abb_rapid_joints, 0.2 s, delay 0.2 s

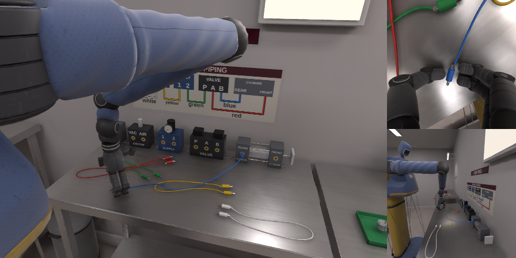R joints 89 23 -120 119 -64 -15 -44, 553 -55 3, 0 -1 -100, -69 -72 1, 23, tips 0 -23 159, 15 22 160, -15 22 160. Torso joints 880. Base. Camera -143 -530 636, 88 23 -43, 25 -97 1
MoveAbsJ [89.0,23.0,-120.3,118.6,-63.8,-15.3,-44.0], vmax, fine, tool0;
g_MoveTo 22.9;
Set_thumb [0.0,-23.4,158.8];
Set_index [15.2,21.9,159.9];
Set_middle [-15.2,22.1,160.0];
Set_torso [879.9];
Set_base [0.0,0.0,0.0];

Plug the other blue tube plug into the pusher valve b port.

MoveAbsJ [88.8,23.6,-120.5,118.1,-63.5,-15.4,-45.0], vmax, fine, tool0;
g_MoveTo 23.3;
Set_thumb [0.0,-23.3,158.8];
Set_index [15.2,22.4,160.0];
Set_middle [-15.2,21.6,160.1];
